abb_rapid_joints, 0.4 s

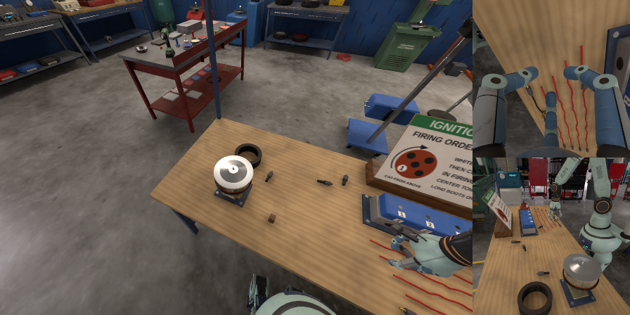R joints 44 10 132 11 33 1, 239 -237 139, 1 0 -100, 60 -80 0, 42, tips 0 -29 147, 25 14 147, -25 14 147. Torso joints 284. Base. Camera 45 231 709, 60 17 -78, 27 -96 0
MoveAbsJ [44.0,9.9,132.3,10.6,32.6,0.5], vmax, fine, tool0;
g_MoveTo 41.9;
Set_thumb [0.0,-29.3,146.9];
Set_index [25.1,14.2,146.5];
Set_middle [-24.9,14.2,146.6];
Set_torso [284.1];
Set_base [0.0,0.0,0.0];

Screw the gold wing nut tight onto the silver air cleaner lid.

MoveAbsJ [55.2,16.5,127.7,12.1,31.9,5.3], vmax, fine, tool0;
g_MoveTo 42.4;
Set_thumb [0.0,-28.8,147.1];
Set_index [25.5,14.3,146.7];
Set_middle [-25.3,14.3,146.7];
Set_base [-0.2,-0.1,0.0];
